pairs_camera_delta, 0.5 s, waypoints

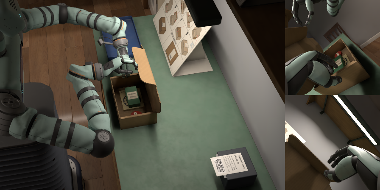R -38 -96 1475, 80 26 55, 57 -62 -54, 18, tips 14 25 104, 20 56 105, 3 56 105. L -79 -91 1701, 4 85 52, -38 -47 79, 20, tips 13 -22 105, 21 -55 105, 3 -54 105. Base. Camera 2095, -1 -66 -75

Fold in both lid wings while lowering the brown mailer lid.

R: position x=+10 y=+83 z=-62 rotation rx=+23.9 ry=-19.1 rz=+8.8 grip=+13 thumb thumb_x=-1 thumb_y=-7 thumb_z=+1 index index_x=-1 index_y=+5 index_z=+1 middle middle_x=+0 middle_y=+6 middle_z=+0 | L: position x=-7 y=-59 z=+0 rotation rx=-21.3 ry=-24.5 rz=-10.6 grip=+8 thumb thumb_x=+0 thumb_y=+3 thumb_z=+0 index index_x=-3 index_y=-4 index_z=+0 middle middle_x=+0 middle_y=-5 middle_z=+0 | base forward=+0 left=+0 turn_left=+0.0
